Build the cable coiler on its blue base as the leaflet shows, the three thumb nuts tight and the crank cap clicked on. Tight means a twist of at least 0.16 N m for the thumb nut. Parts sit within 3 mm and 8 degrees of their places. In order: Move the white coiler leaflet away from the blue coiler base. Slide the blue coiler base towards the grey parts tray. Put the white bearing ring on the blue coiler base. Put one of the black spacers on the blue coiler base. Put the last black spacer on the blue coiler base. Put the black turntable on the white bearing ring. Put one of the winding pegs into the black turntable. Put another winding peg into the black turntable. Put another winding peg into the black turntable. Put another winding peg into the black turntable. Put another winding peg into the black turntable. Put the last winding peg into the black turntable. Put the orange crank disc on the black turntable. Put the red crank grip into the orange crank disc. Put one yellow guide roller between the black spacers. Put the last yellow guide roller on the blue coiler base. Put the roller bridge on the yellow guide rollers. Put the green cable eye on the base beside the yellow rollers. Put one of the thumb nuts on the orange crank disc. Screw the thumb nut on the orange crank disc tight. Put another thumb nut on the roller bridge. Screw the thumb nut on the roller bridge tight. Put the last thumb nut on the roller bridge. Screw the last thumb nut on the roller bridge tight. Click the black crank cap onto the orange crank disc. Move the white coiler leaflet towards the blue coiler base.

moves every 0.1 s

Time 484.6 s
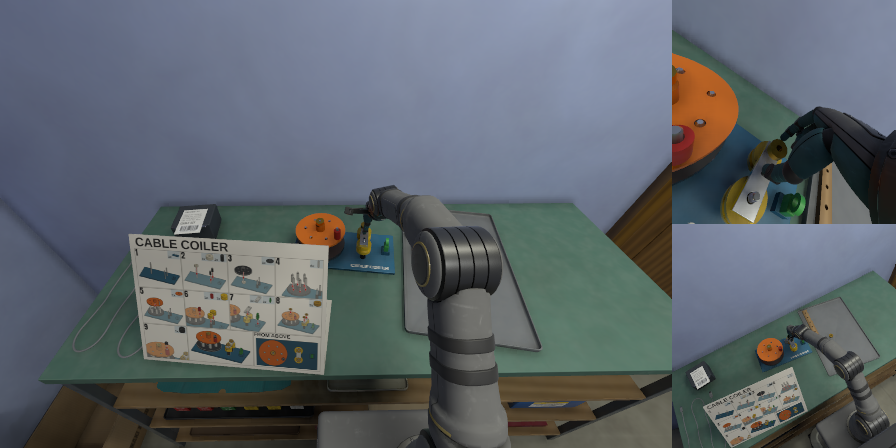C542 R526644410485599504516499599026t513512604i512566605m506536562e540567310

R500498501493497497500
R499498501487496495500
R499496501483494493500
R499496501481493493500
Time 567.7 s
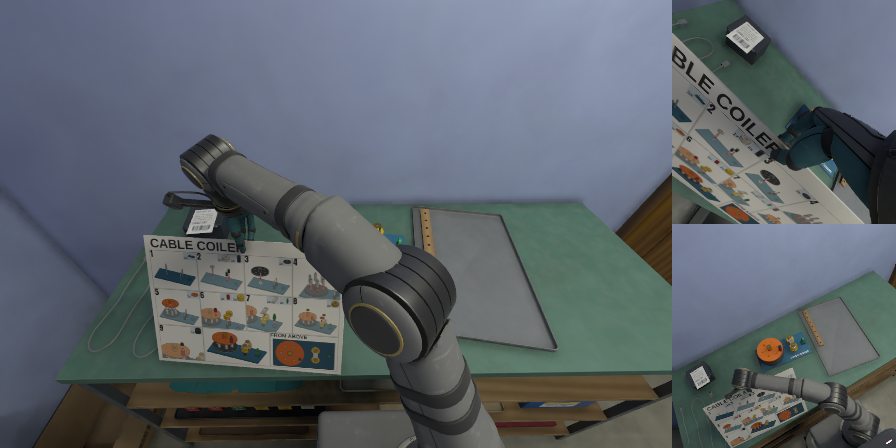C543 R456602344498594467507533594000t513533604i518543606m505543605e518558285

R500490483504500500500i497480490
R500488479505500500500
R500487475505500499500
R499486470506500499500
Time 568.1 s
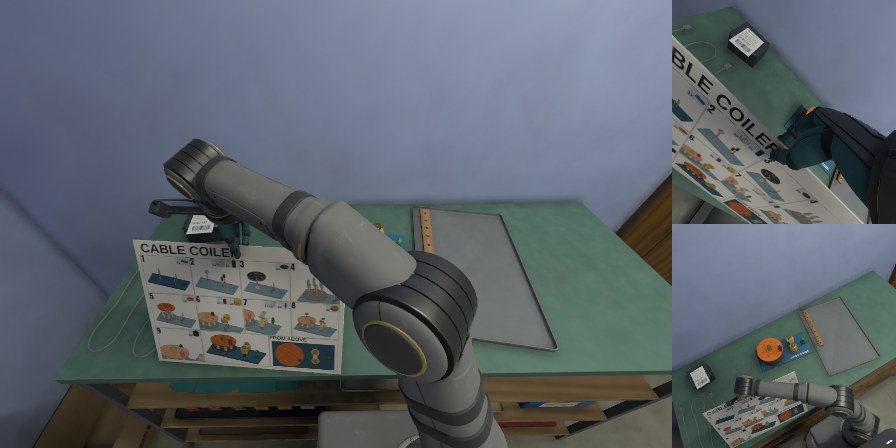C543 R456599337498596472507528596000t513533604i518542606m505543605e521554280

R499486466507500499500
R499485464507500500500
R500483466507499500500
R506480477t504528486
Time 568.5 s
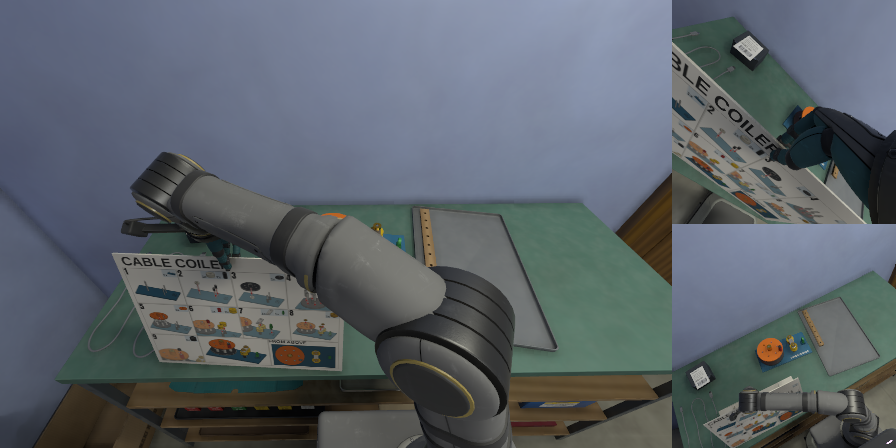C543 R455595327498598480507520598000t513532605i518542605m505543605e524551272

R514478490503497500500
R525483501501496500500
R534489507500494499500
R539495510499493499500
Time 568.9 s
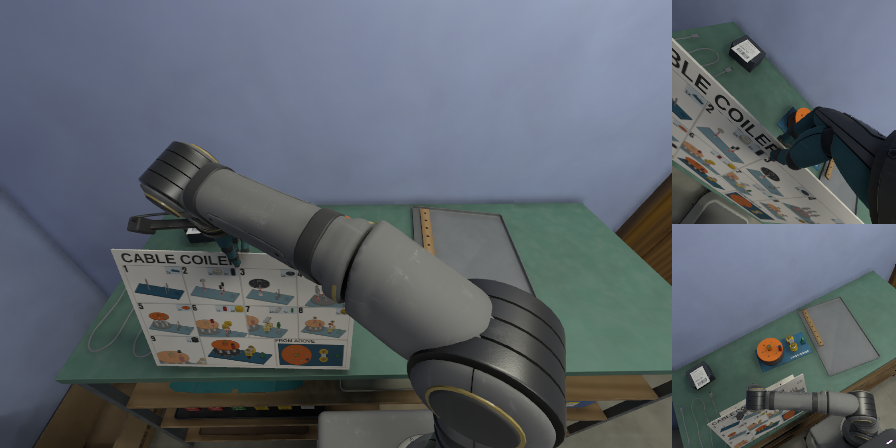C543 R461590326499598481504519598000t513532605i518542605m505543605e529549268

R540497511499493500500
R538498510500493500500
R534498509500494500500
R530499508500495500500
